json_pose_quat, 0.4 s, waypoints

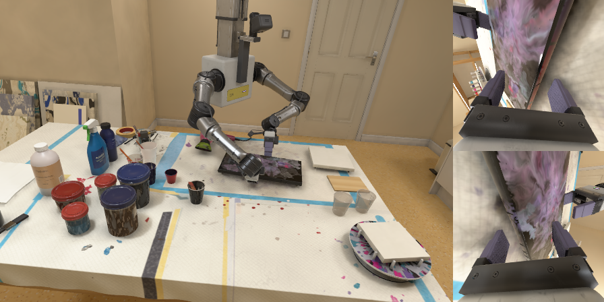R 544 -416 51, -30 71 -64, -31 56 76, 79. L 482 -219 50, 44 -63 -64, -30 57 -77, 79. Base. Camera 1114 -1319 725, -56 68 -48, 75 66 5
{"right": {"position": [0.544, -0.416, 0.051], "rotation": [0.068, 0.210, -0.882, -0.417], "gripper": 0.079}, "left": {"position": [0.482, -0.219, 0.050], "rotation": [0.142, -0.239, 0.873, -0.401], "gripper": 0.079}, "base": [0.000, 0.000, 0.000]}

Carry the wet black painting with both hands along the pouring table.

{"right": {"position": [0.531, -0.392, 0.051], "rotation": [0.068, 0.211, -0.883, -0.415]}, "left": {"position": [0.495, -0.243, 0.051], "rotation": [0.139, -0.239, 0.876, -0.396]}, "base": [0.000, 0.000, -0.001]}
